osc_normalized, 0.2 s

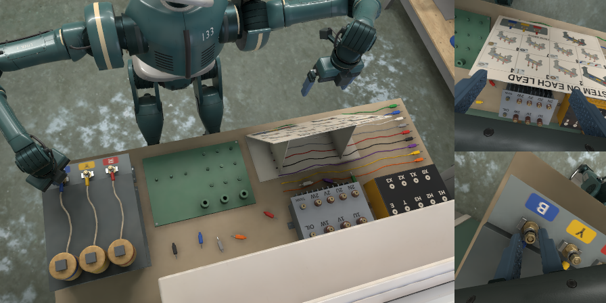R 340 -432 918, -9 0 -100, -70 71 7, 22. L 330 349 1182, 0 0 -100, 0 100 0, 110. Base. Camera 763 -142 1987, -35 20 -92, 25 96 11

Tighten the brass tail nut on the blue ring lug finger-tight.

[0.002, -0.001, 0.000, 0.064, -0.001, 0.622, 0.59, 0.000, 0.000, 0.000, 0.000, 0.000, 0.000, -1.00, 0.000, 0.000, 0.000]
